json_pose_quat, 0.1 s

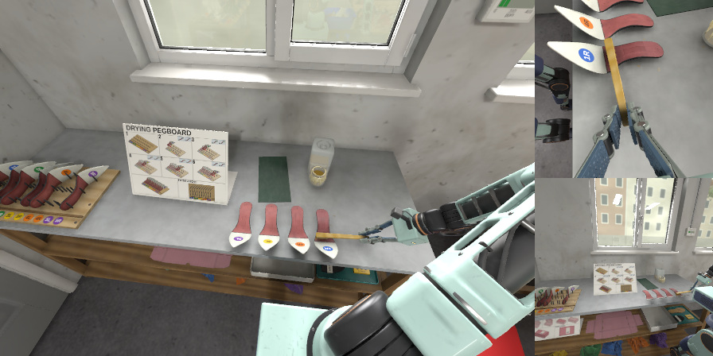R 386 -170 39, 14 55 -82, 98 3 19, 13. Base. Head 6 49. Camera -3 144 763, 66 7 -75, 10 -99 0
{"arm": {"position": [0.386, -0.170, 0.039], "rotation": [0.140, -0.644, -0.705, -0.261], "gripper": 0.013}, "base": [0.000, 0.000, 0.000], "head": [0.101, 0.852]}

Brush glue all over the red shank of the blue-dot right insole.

{"arm": {"position": [0.387, -0.156, 0.037], "rotation": [0.142, -0.644, -0.705, -0.262], "gripper": 0.009}, "head": [0.098, 0.850]}
